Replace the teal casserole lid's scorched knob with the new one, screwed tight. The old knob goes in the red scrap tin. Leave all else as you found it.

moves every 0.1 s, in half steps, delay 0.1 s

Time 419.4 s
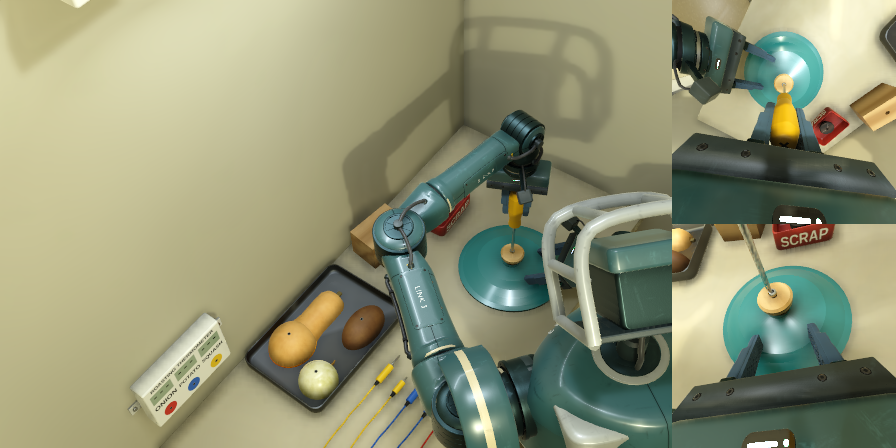C552 R562881510434566536548500588064e663853455 L551840514499600500406499535027e495790464

L501514501499612499500
L501514499499610499500
L499514496500610497500
L500514497499612499500
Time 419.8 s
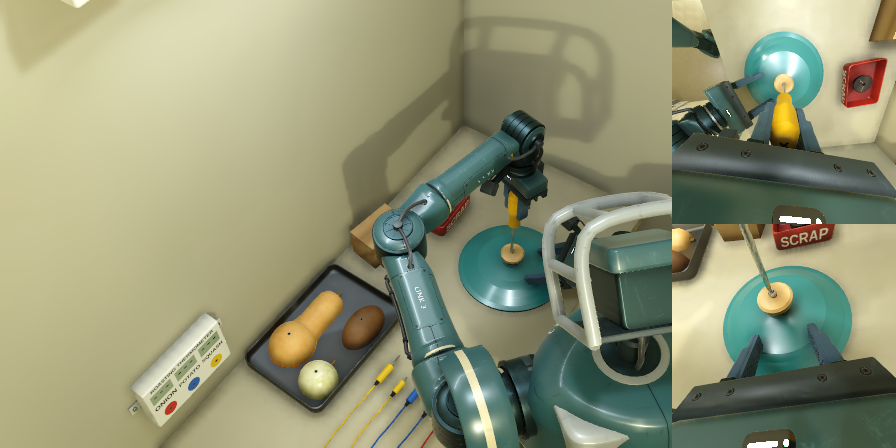C552 R562881510434566536548500588064e663853455 L551840514499600500459499591027e495791464

L499514501496612498500
L500514500497610500500
L497514497499610499500
L497514497499610499500
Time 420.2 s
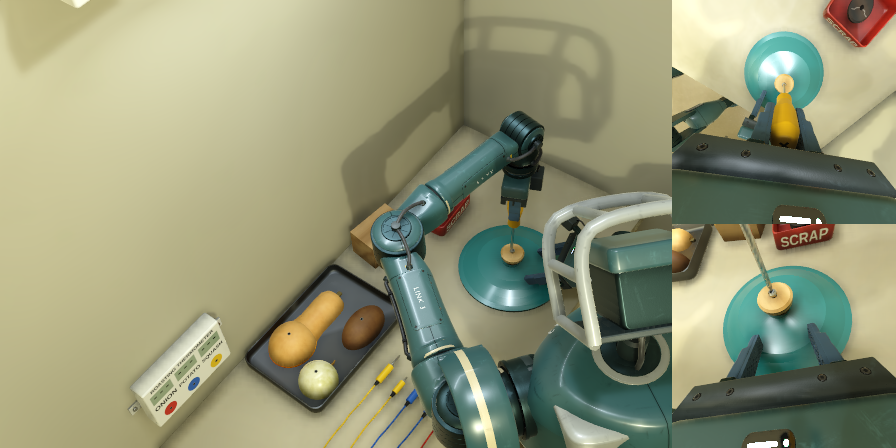C552 R562881510434566536548500588064e663853455 L551840514499600501536499593027e495791464

L499514499497610500500
L499514501496612501500
L499514501496612501500
L497514500497610500500
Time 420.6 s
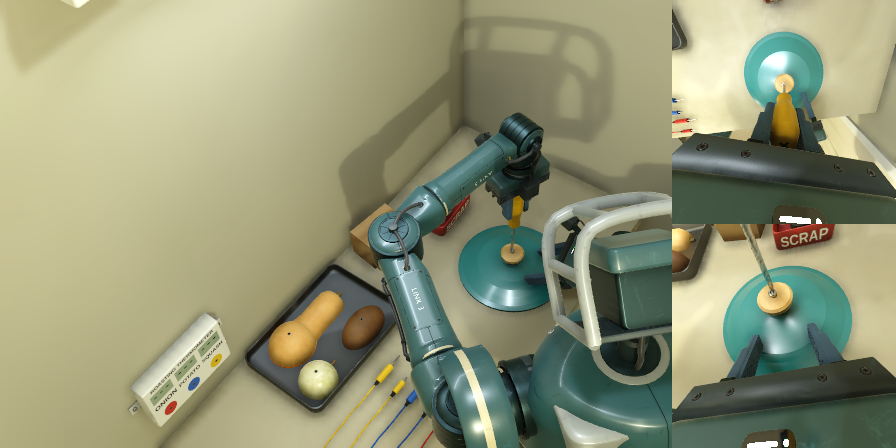C552 R562881510434566536548500588064e663853455 L551840514500600501592499539027e494791464

L499514499499610501500
L497514500499612501500
L498512504496604501500
L498502504496566501500
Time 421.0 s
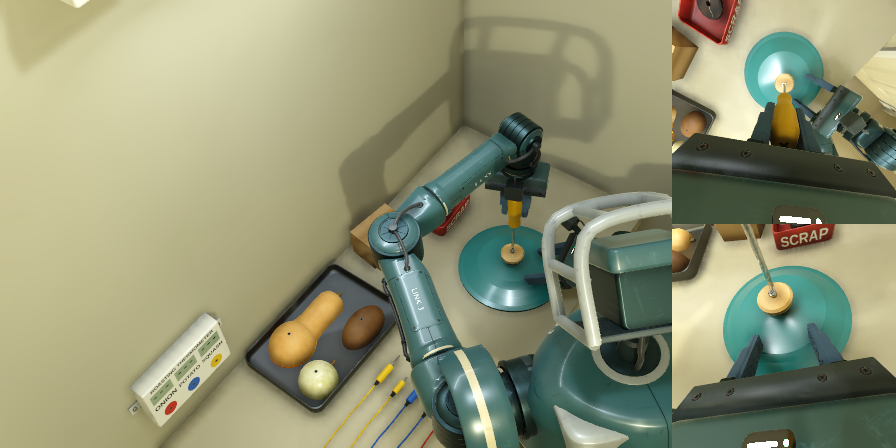C552 R562881510434566536548500588064e663853455 L551840514500600501592500462027e494792464

L497494500499518501500
L497492497500458500500
L499492499500412500500
L501498499500390500500
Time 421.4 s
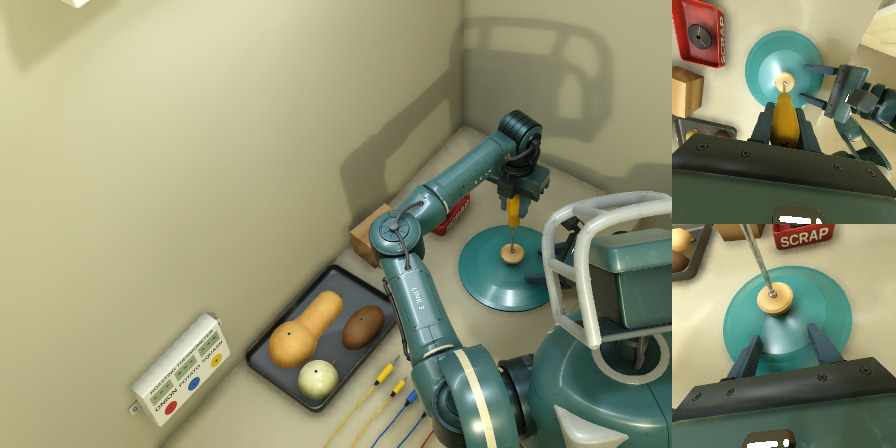C552 R562881510434566536548500588064e663853455 L550840514500600500585500448027e494791464

L503500500500386500500
L503502500500384500500
L501502501500386500500
L501500501500386500500
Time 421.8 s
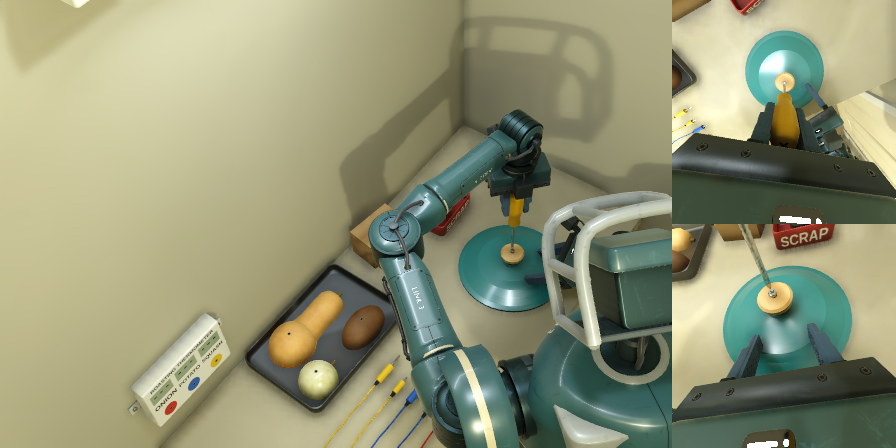C552 R562881510434566536548500588064e663853455 L551839514500600500596500526027e494791464

L501500501500384500500
L501500501500384500500
L501502501500384500500
L501500501500384500500
